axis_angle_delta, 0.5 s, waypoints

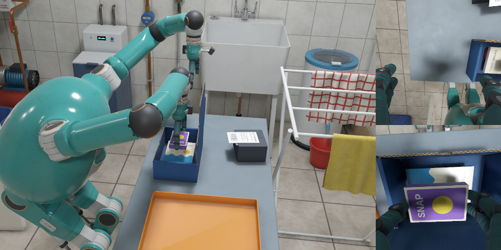R 439 -12 119, 0 -1 -100, 0 100 -1, 86, tips 0 -54 145, 12 49 147, -12 49 147. L 457 257 235, 0 0 -100, 0 -100 0, 126, tips 0 75 145, 12 -74 147, -12 -74 147. Base. Camera 597 -1229 902, -9 85 -51, 99 11 2

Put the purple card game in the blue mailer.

right position: 0.0 0.0 -1.8; rotation: 0.95 0.13 0.28 0.4; gripper: 7.0; thumb: 0.0 3.1 -0.3; index: 0.0 -2.7 -0.3; middle: 0.0 -2.6 -0.3
left position: 0.0 0.0 0.0
base: 0.0 0.0 0.0
